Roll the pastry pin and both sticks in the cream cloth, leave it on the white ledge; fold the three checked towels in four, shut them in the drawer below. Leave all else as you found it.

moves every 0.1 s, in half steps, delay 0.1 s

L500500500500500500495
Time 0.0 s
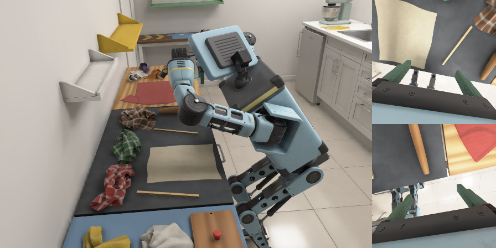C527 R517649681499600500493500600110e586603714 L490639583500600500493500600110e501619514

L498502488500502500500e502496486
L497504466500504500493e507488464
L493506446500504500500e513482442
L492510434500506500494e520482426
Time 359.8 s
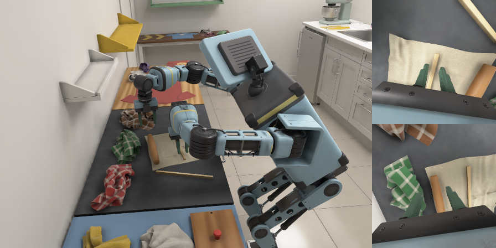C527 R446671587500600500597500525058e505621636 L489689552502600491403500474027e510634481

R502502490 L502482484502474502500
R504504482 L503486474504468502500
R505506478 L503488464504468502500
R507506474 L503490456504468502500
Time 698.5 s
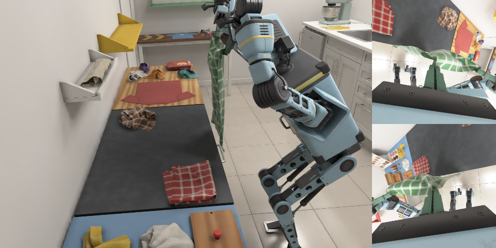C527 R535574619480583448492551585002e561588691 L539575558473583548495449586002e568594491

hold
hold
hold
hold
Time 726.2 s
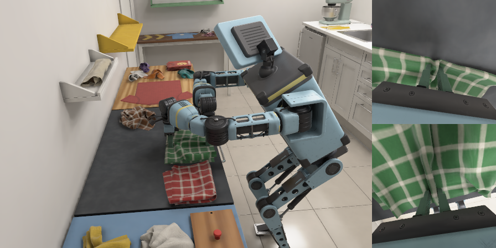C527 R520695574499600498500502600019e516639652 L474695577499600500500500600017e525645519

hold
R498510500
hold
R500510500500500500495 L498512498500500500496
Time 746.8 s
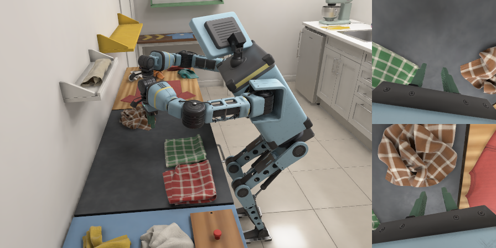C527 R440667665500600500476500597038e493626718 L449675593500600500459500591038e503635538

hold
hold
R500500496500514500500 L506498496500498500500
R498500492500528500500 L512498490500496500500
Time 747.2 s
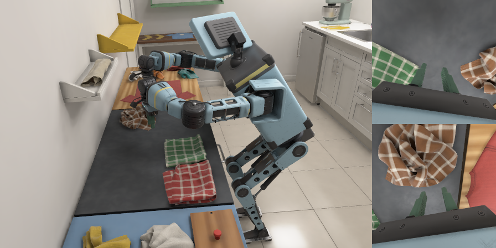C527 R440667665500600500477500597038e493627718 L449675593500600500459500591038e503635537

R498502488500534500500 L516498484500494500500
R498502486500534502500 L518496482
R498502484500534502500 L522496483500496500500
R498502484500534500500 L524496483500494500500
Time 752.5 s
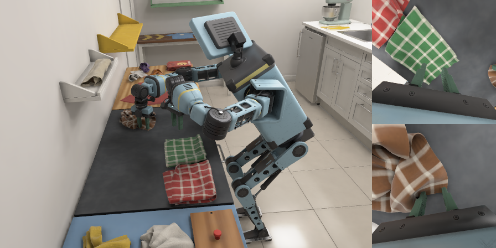C527 R434695621500600500590500456038e492639672 L483666570500600500437500578038e524631506

R500508500
R500508500
R500508500
R500510500
hold
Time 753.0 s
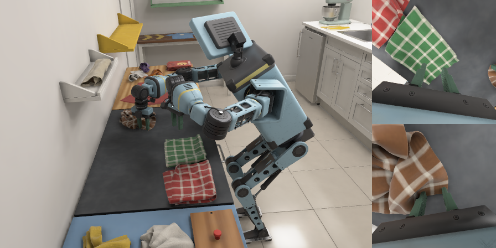C527 R434696621500600499590500456038e492640672 L483666570500600500437500578038e524631506

hold
hold
hold
hold
hold
R500508500
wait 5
R500510500
R500510500500500498500
R500508500
hold
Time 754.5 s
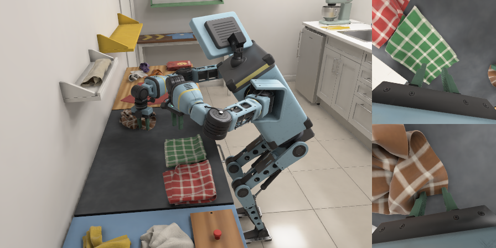C527 R434696621501600499590499456038e492640671 L483666570500600500437500578038e524631506

R500510500
hold
hold
hold
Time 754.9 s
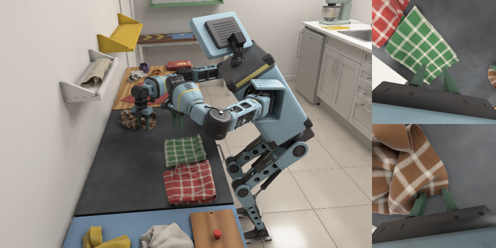C527 R434696621501600499590499456038e492640671 L483666570500600500437500578038e524631506

hold
R500510500500500500495
hold
hold
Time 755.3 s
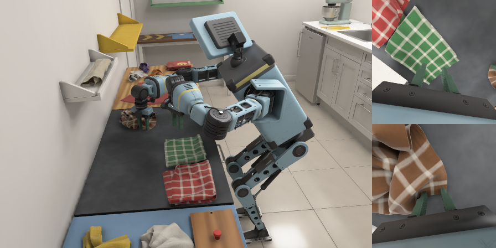C527 R434696621500600499590499456033e492640671 L483666570500600500437500578038e524631506

hold
R500508500500500500495
R500510500
R500510500500498500495
hold
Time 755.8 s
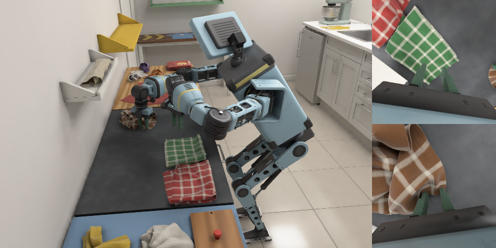C527 R434696621500600499590499456024e492640671 L483666570500600500437500578038e524631506

R498510502500500500495
hold
R500510502502500500495
hold
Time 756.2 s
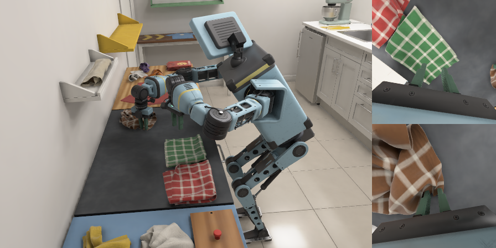C527 R434696621500600499590499456014e492640671 L483666570500600500437500578038e524631506

R500510500500500500496
hold
R500510502500500498497
hold
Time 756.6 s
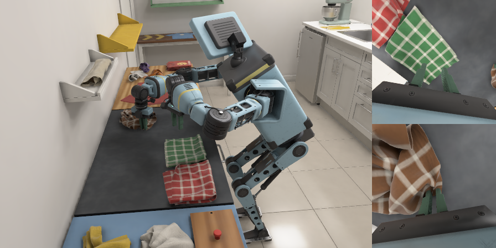C527 R434696621500600499590500456007e492640671 L483666570500600500437500578038e524631506

R500510500500500500497
hold
hold
hold
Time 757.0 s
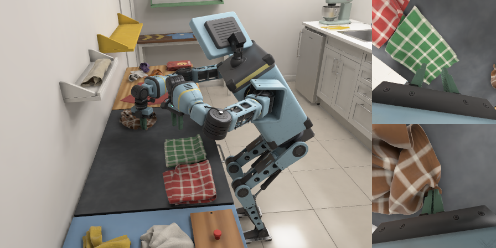C527 R434696621500600499590500456002e492640672 L483666570500600500437500578038e524631506

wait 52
R502496502500496500500 L498500500500498498500
R504484506500492502500
R504468508498490504500
R506456508498490504500
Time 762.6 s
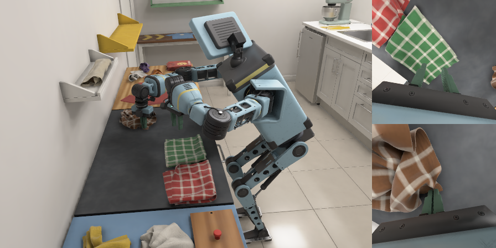C527 R434692622498600499592501461002e491638676 L483666570500600500437500578038e524631506

R508448510498490504500 L500502498
R508446512498490504500 L500502498
R508444514498488504500
R510446514498486504500
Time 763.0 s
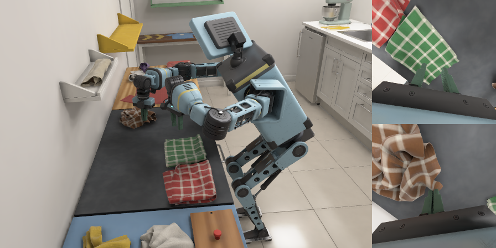C527 R436678625494600497595504470002e490633684 L483666569500600500437500577038e524631506

R510446516498478506500 L500500502500502500500
R510446518500472508500e501466540
R509444520500470510500 L502500502500504500500
R511442524500468510500
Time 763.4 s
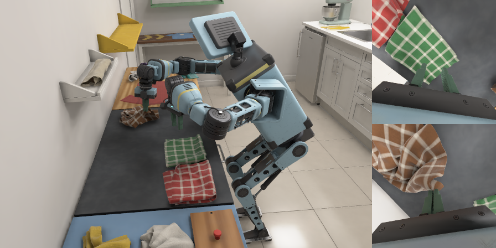C527 R439666629488599494599512490002e490626692 L483666570500600500439500579038e524631506

R513442526498468508500 L502500502500504500500
R513440526498468508500 L502498504
R513440528500470508500 L504498506500504500500
R513438528500470510500 L504498504
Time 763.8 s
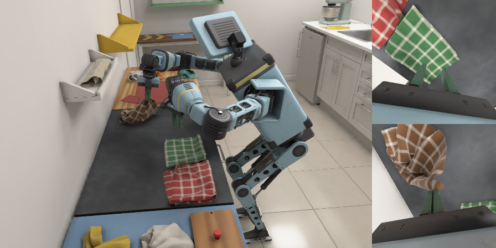C527 R442654635483598490598518511002e491621702 L484666571500600500440500580038e524631507

R513436528500468510500 L504498504500502500500
R515438526498468508500 L504496504500504500500
R515438524498470508500e513474534 L504496506500504500500
R513438524500470510500e515472532 L506498506500504500500
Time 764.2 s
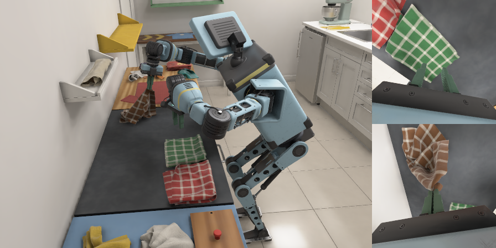C527 R445640641478596484590526534002e493616710 L485665572500600500442500582038e524630507

R513438520500470510500e513474524 L506498504500506500500
R514438518498470510500 L504496504500508500500
R514440518498470512500 L506496506500510500500e500486502
R514438518498470514500 L508496506500512500500e504482498
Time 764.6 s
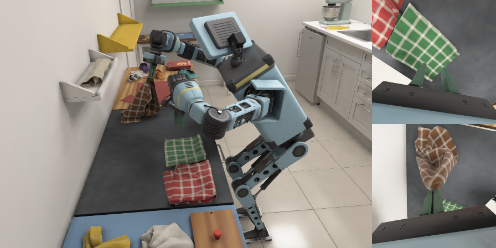C527 R448626645473594478577535553002e496611716 L486664573500600500447500585038e523629507

R516440518498470516500 L510494506500514500500e502484500
R516440516498472516500 L510494508500514500500e500488500
R514440516498472514500 L510492510500514500500e496492504
R514438514498470514500 L510492508500514500500e496496504
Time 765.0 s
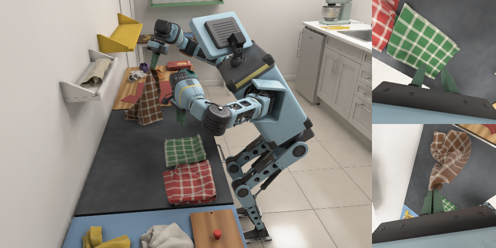C527 R451613649468590469559544568002e499607721 L488663575500600500457500590038e524627508

R516438514498470514500e506490506 L512494508500514500500e498494502
R516438514498472514500e512484510 L512494508500514498500
R514438510498472514500e516476510 L512492508500514498500
R514436508498472516500 L510490508500514500500
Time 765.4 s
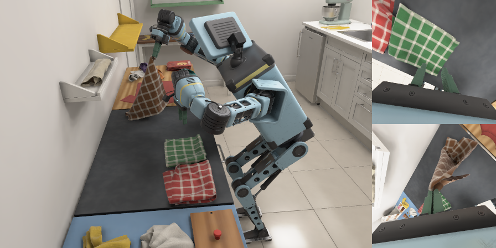C527 R455597653465584459534552579002e502603723 L491661577501600500468500595038e523625508

R514438504498470516500 L510492508500514502500
R514436502498470516500 L510492508502516502500
R512432502500474518500 L508492508504520506500
R512428502504476520500 L508492508508524512500
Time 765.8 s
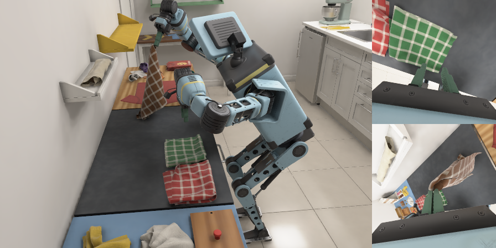C527 R458584653464580452512555583002e504598722 L493660578498600501480498598038e523625508

R512422500503478522500 L508492508510526516500
R512418500503478522500 L506492508510526516500
R510420502503476522500 L506492508510526516500
R510422500503476524500 L508492510510526514500
